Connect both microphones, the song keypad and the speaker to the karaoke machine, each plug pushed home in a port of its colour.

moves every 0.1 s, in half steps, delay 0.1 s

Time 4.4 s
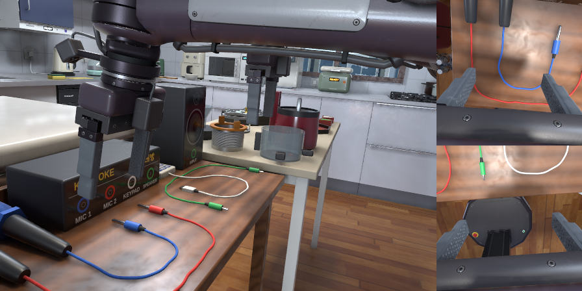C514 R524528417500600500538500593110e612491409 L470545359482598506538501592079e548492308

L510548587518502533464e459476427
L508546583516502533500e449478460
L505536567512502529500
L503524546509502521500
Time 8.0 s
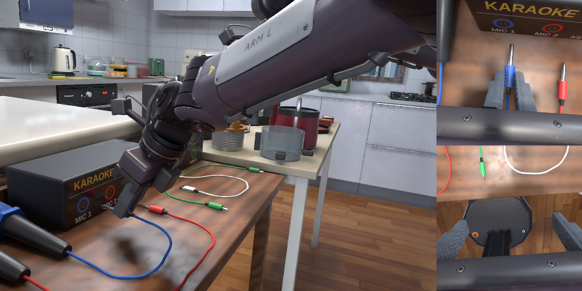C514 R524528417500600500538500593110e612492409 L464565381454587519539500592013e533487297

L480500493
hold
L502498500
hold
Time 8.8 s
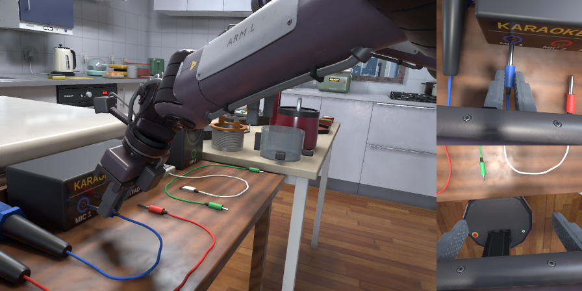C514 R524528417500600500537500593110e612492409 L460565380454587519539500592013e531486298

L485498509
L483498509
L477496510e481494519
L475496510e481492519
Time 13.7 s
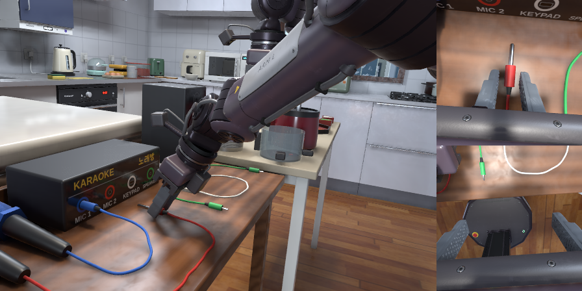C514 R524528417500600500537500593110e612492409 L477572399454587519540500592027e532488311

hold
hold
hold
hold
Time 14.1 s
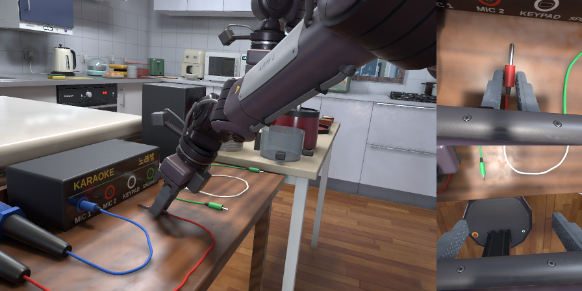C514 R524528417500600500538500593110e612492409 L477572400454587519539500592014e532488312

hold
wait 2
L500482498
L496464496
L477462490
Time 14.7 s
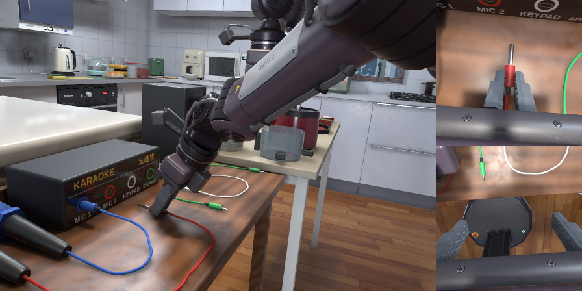C514 R524528417500600500538500593110e612492409 L477571399454587519539500592013e532488311

L459472481
L455484481
L463496483
L479500490
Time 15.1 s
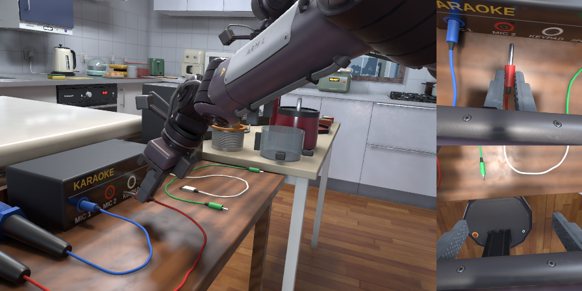C514 R524528417500600500537500593110e612492409 L470565397454587519539500592013e530487308

L494498496
L502498498
hold
hold
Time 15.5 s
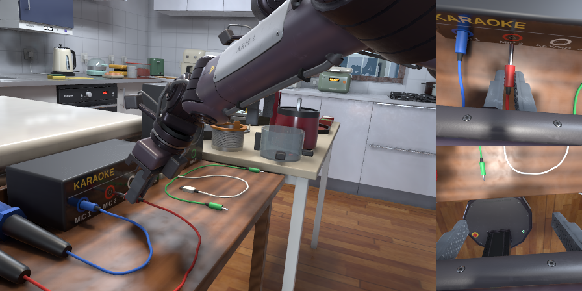C514 R524528417500600500538500593110e612492409 L467565395454587519539500592013e530487308

hold
L496498504
L490498505500502500500
L485498507
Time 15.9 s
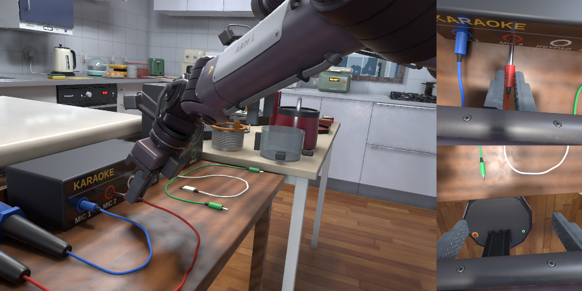C514 R524528417500600500537500593110e612492409 L466565396454587519539500592013e529487308

L483498507
L479498509
L477498510
L477496510
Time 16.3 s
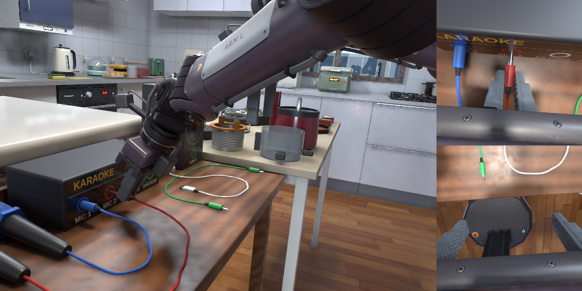C514 R524528417500600500538500593110e612492409 L462565397455587519540501592013e528486311

L469492514
L465494516
L463492515
hold
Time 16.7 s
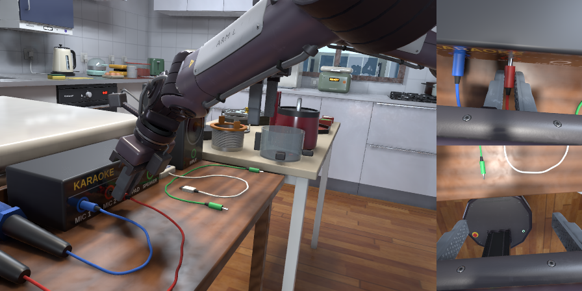C514 R525528417500600500537500593110e612492409 L460565398456588518540501592013e527485315

L475494510
hold
hold
L494496504
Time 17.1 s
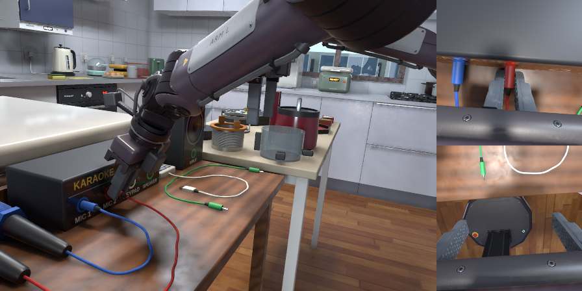C514 R524528417500600500538500593110e612492409 L458565399456588518540501592013e526485317

L502498498
L504498498504502504500
hold
L504498498
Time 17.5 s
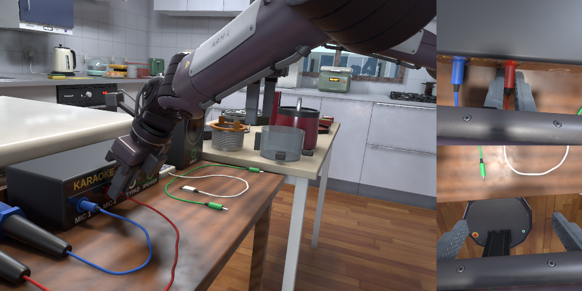C514 R524528417500600500538500593110e612492409 L458565399454587520540500592013e526485315

hold
L504498498500500500522
hold
hold
hold
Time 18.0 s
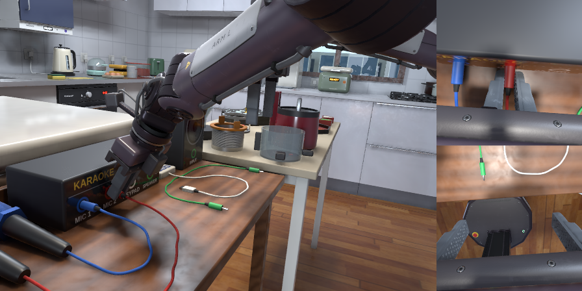C514 R524528417500600500538500593110e612492409 L458565399454587520540500592013e526485315

hold
hold
hold
hold
hold
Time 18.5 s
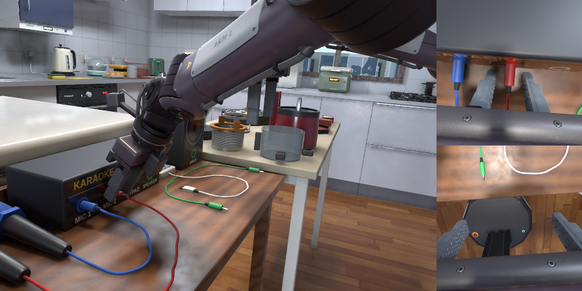C514 R524528417500600500537500593110e612492409 L458565399454587520540500592035e526485315

R492508503502500506460 L510482497e495498486
R477518508505500512460 L519462487500500500526e500500468
R461530515509502521460 L521452463
R446540520512502527460 L522448439
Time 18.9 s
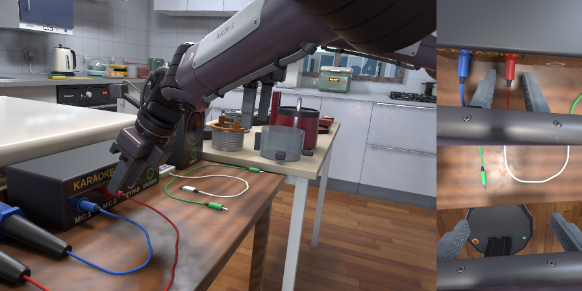C514 R520531419494600503538500593099e613492412 L461560397454587520540500592035e526485311

R436548521512502531460 L520448417
R432550523512502533468 L519452405
R432554523514502533500 L517454401
R432558525514500533500 L517454399500498500500
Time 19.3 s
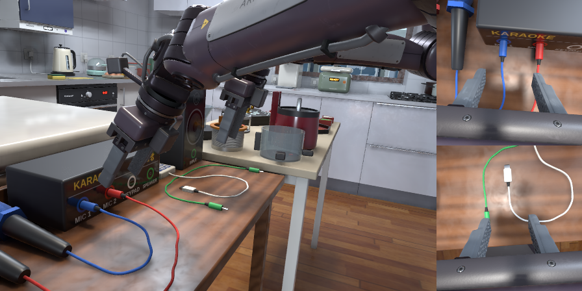C514 R506542423472595512539500592045e612491428 L465549379454587520540500592061e532485293

R440560526510500529500 L517456403
R450558522508502523500 L515458407e543480433
R467548514505500514500 L513466427
R481536507 L510476449
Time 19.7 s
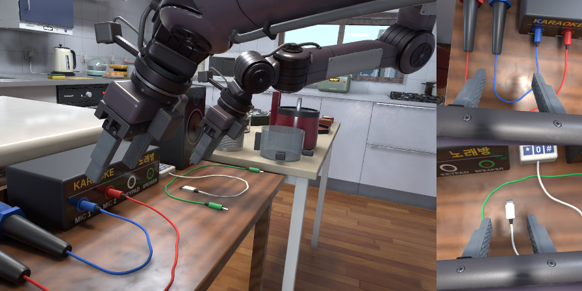C514 R494555429455587520540500592046e604487443 L468539359454587520540500592061e542482275

R492520501 L506488474
R498504502500500500500
hold
hold
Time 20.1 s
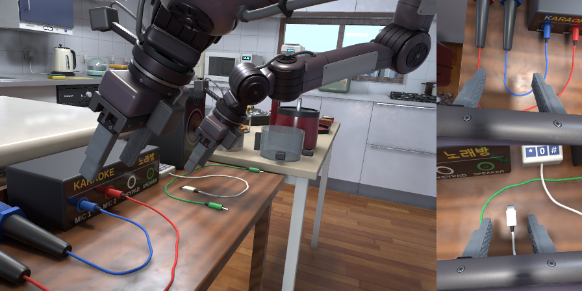C514 R492559429454587520540500592046e601487443 L469537354454587520540500592061e546480271

hold
hold
R504498500
R504498500
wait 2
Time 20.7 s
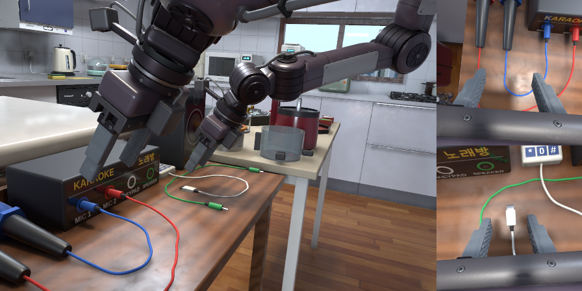C514 R492559429454587520540500592046e601487443 L469537354454587520539500592061e546480271

R500516502500502500483
R496534504
R492548505
R494552506
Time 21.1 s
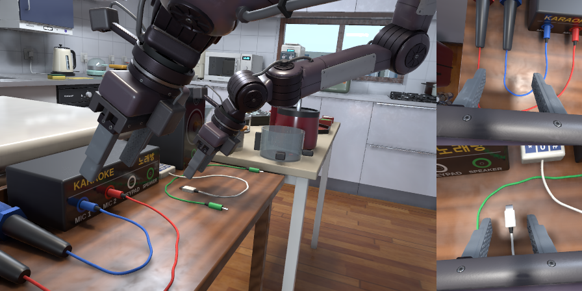C514 R491564430455587520541500591046e600488442 L469537354454587520539500592061e546480271

R498540502
R502526498 L502498500
R502512500
hold
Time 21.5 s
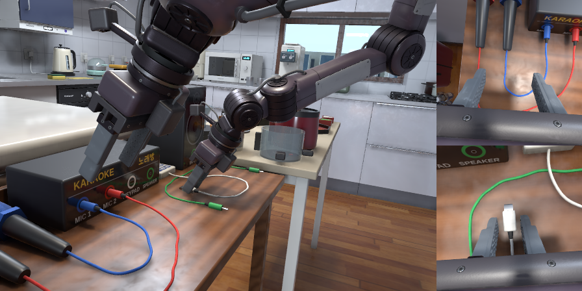C514 R490572430455587520541500591029e597489439 L469537354454587520539500592061e546480271

R502498500
R502498500500500500471
hold
R502498500
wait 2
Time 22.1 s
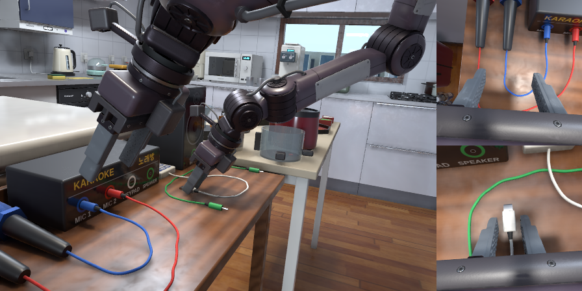C514 R490572430455587520541500591024e596489439 L469537354454587520539500592061e546480271

hold
hold
hold
R502484500
R500468498
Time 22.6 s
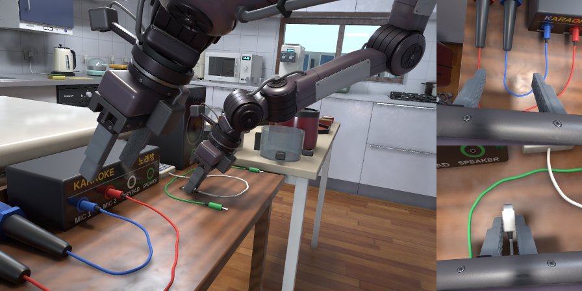C514 R490572430455587520541500591016e596489439 L469537354454587520539500592061e546480271

R489460489
R476464476
R453476460
R438492447
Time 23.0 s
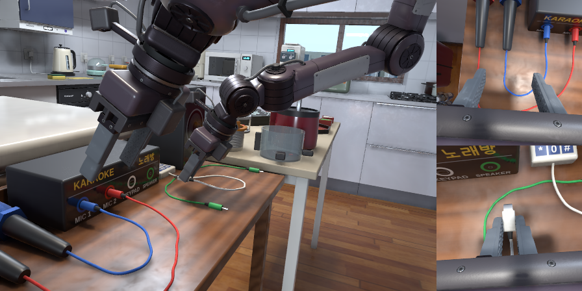C514 R486564427455587520540500591016e596489439 L469537354454587520539500592061e546480271

R432498443500498500500
R438500445
R453498458
R472498472e459490481
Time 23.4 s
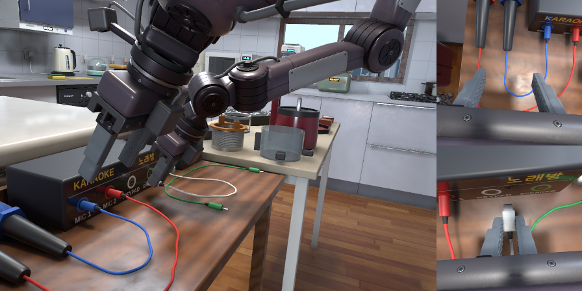C514 R472564415455587520540500592016e581488431 L468537354454587520539500592061e546480271

R489498487
hold
hold
hold
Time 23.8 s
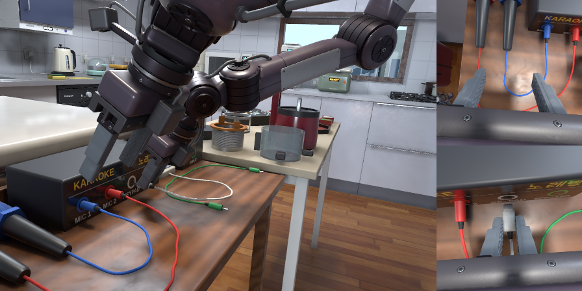C514 R469564412454587520540500592016e576487428 L469537354454587520539500592061e546480271

hold
hold
R496498504
R492498505
R490498505
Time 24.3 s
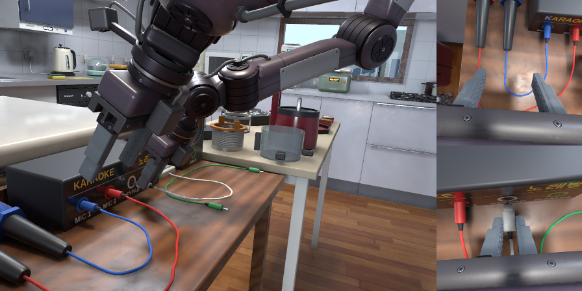C514 R468564413454587520540500592016e575487428 L469537354454587520539500592061e546480271

R490500505
R488496505
R485496509
R477494510
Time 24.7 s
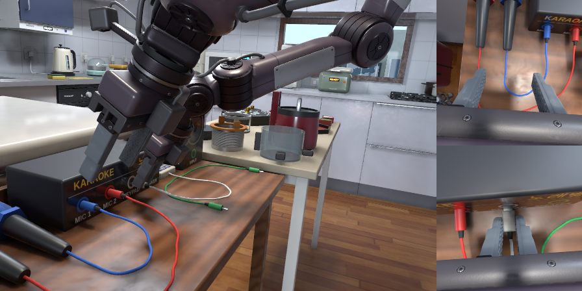C514 R466564414455587520540500592016e573486427 L469537354454587520539500592061e546480271

R475494512
hold
R481494509
hold
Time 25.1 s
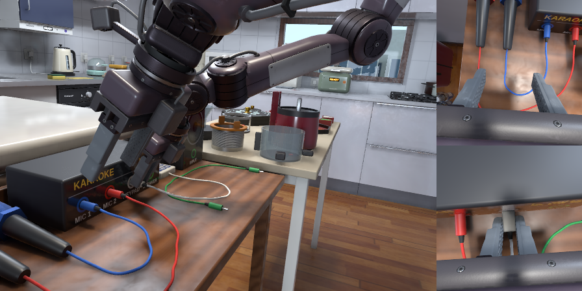C514 R465564414457588519539499592016e570485426 L469537354454587520539500592061e546480271

hold
R494496504
R506498498
R508498499
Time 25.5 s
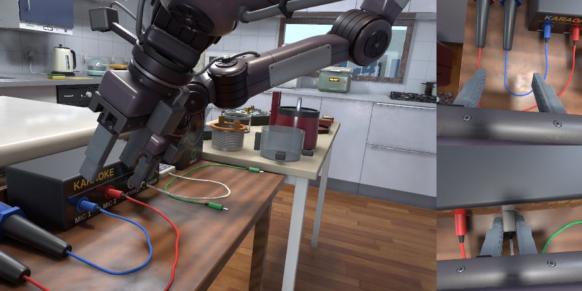C514 R465564414456588520539499592016e571485426 L468537354454587520539500592061e546480272

hold
R506498498
hold
R506498498500500500521
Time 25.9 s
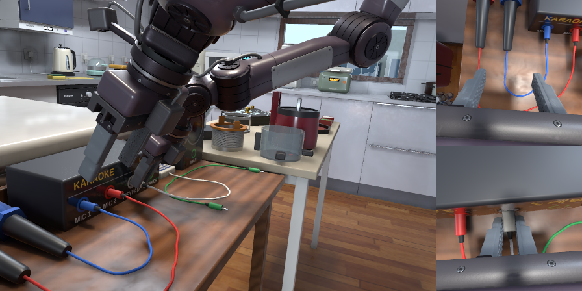C514 R465564414454587520540500592016e572486427 L468537354454587520539500592061e546480271

hold
hold
hold
hold
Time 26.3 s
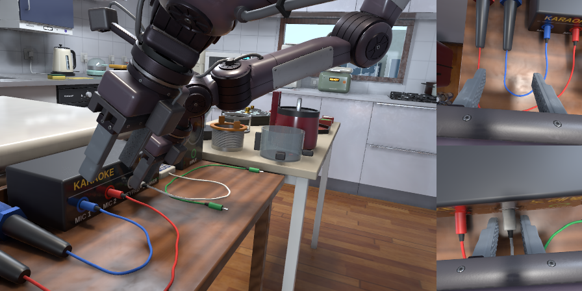C514 R465564414454587520539500592035e573486427 L469537354454587520539500592061e546480271

hold
hold
hold
hold
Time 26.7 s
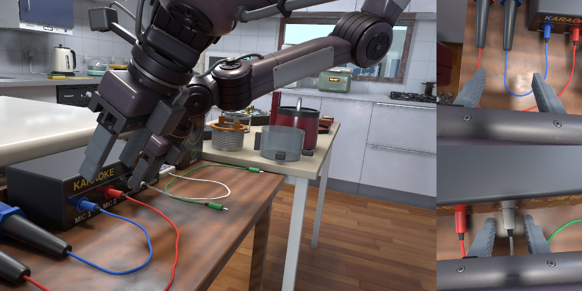C514 R465564414454587520539500592037e573486427 L469537354454587520539500592061e546480271

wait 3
R502498502
hold
R502498502
hold
hold
R506490498495500488500
R512482497488500473500
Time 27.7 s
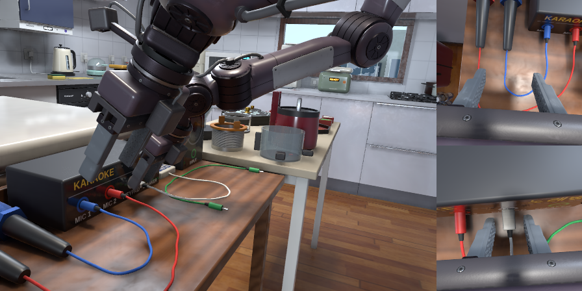C514 R466564414456587519539500592037e573486427 L469537354454587520539500592061e546480271

R521474491486500469500
R533474488486500469500
R551480490486500469500
R569488491486500467500
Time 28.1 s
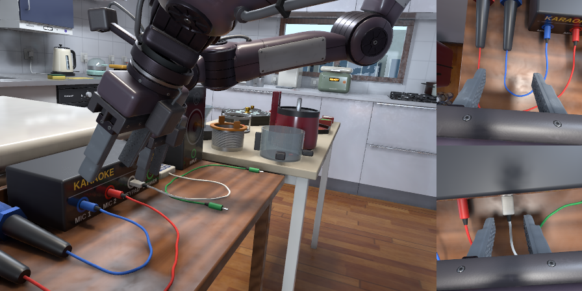C514 R471559412477597510539500592037e571486423 L468537354454587520539500592061e546480271

R589494492486500467500
R599496495488496471500
R596496497493484481500
R582498498498470494500
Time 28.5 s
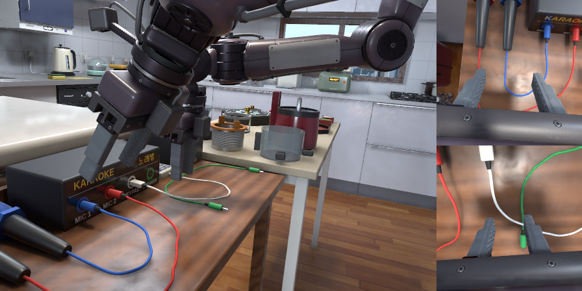C514 R490558410499600500537500593037e578489418 L469537354454587520539500592061e546480271

R564502501500462498500
R544504501500458500500
R522502500500444500500
R508502499500424500500
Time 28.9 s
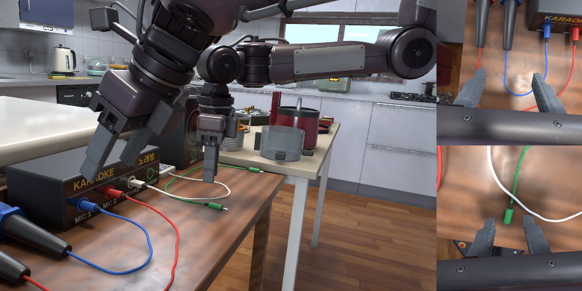C514 R502558410500600500507500600037e590492418 L469537354454587520539500592061e546480271

R500500500500410500500
R502498502500400500500
R504498502500396500500
R502498500500396500500
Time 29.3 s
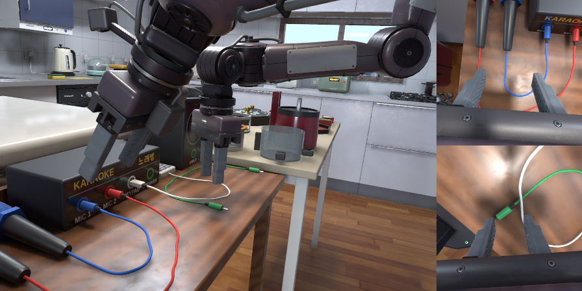C514 R502558410500600500440500580037e588491421 L468537354454587520539500592061e546480271

R502500500500394500500e462488529
R502500500500394498500
R502498502500396498500
R502498500498396500500
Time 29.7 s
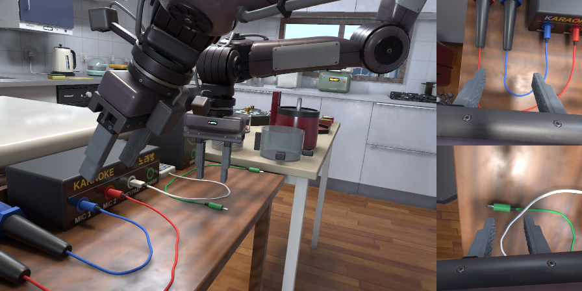C514 R502558410500600501401500513037e581489427 L469537354454587520539500592061e546480271

R504498500498394500500
R504498500500396500500
R502498502500404500500
R502500502500414500500
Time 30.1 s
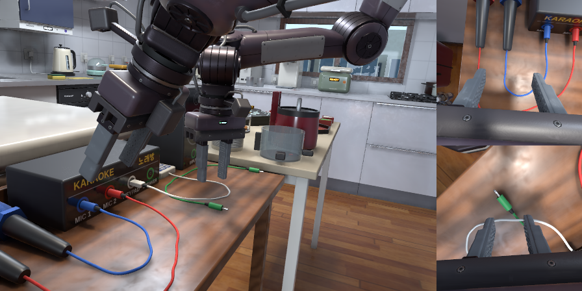C514 R502558410500600501422500438037e575485436 L469537354454587520539500592061e546480271

R502498500498432500500
R502498500498452500500
R502498500500474500500
R502498500
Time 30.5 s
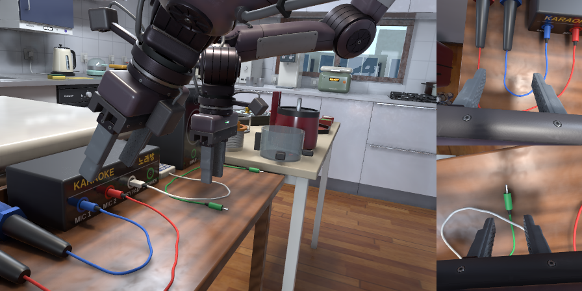C514 R502558410500600500457500410037e571481442 L469537354454587520539500592061e546480271

hold
hold
hold
R504508500495500490487
R506518498489500479500
